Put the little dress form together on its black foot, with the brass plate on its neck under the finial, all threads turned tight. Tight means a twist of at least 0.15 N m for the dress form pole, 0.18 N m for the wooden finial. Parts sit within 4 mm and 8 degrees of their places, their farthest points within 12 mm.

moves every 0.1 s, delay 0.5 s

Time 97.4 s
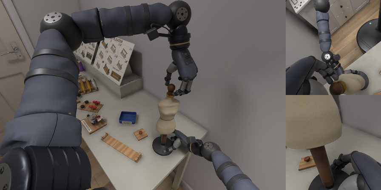C537 R526654355425566505498491600066t520506625i524587625m508587625r490541564l479539558e574604253 L525570354473594522427465558031t515477625i523430625m506430625r490460566l479461559e445523345 E545537

L498500505500443500500e499514507
L498501504499443500500e503511507
L498501504499442500500e507498502
L497500502500441500500e511495501
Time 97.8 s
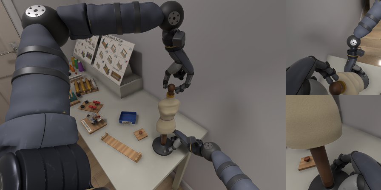C537 R526654355425566505498491600066t520506625i524587625m508587625r490541564l479539558e574604254 L525570354466594493408465479031t515477625i523430625m506430625r490460566l479461559e440518341 E545537

L497500501500440501500
L497501501500440500500
L497501500500440500500e517485495
L497501499499440500500
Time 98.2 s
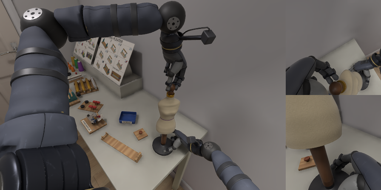C537 R526654355425566505498491600066t520506625i524587625m508587625r490541564l479539558e574604253 L525570355481594472446466423031t515477625i523430625m506430625r490460566l479461559e440521343 E545537

L497500499499440500500e518486495
L498501498500441501500t500498500i500501500m500501500
L499501499500458501500t500494500i500504500m500504500
L500501501500482500500
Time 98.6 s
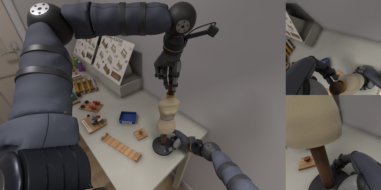C537 R526654355425566505498491600066t520506625i524587625m508587625r490541564l479539558e574604253 L524570355514594469536466413031t515477625i523430625m506430625r490460566l479461559e447516342 E545537

L500501502t500495500i500504500m500505500
Lt500501500i500504500m500505500
Li500505500
Lt501496499i500501500m501500500
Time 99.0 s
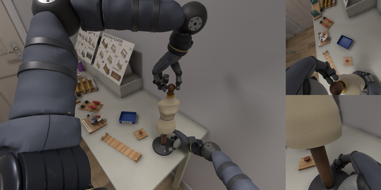C537 R526654355425566505498491600066t520506625i524587625m508587625r490541564l479539558e574604254 L524570354532594490590466471030t515476625i523431625m506431625r490460566l479461559e453512341 E545537

Lt501489498i500501499m500501499r500500499
Lt502484496i499503498m500503498r500500497l500500498
Lt502484496i499505498m500505498l501500497
Li499506498r500500497
L500500503499518500500m500506498r500500497l501499497
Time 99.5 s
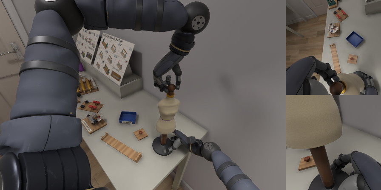C537 R526654355425566505498491600066t520506625i524587625m508587625r490541564l479539558e574604254 L524570354533594493591466478023t514474625i524436626m506436625r490460566l479461559e453512341 E545537

L501501504500542500500r500500497e490506502
L502501505500556500500r500500497l500500498e485508503
L503500505500559500500i499506499r500500497l500500498e483511504
L504501504500560500500e483514504
L504501503500560500500e483515504
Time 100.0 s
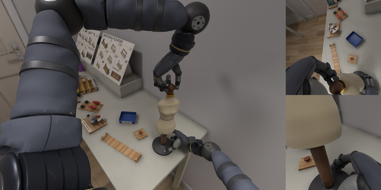C537 R526654355425566505498491600066t520506625i524587625m508587625r490541564l479539558e573604254 L524570354533594491591466475021t515472624i524435625m506436625r490460563l479461557e453512341 E545537

L504501502500560500500t501486496r500499498l500499498e484516505
L505501501500560500500e487516505
L505501500500560500500e489515504
L504501499500560500500r499499499l500499499e493514504
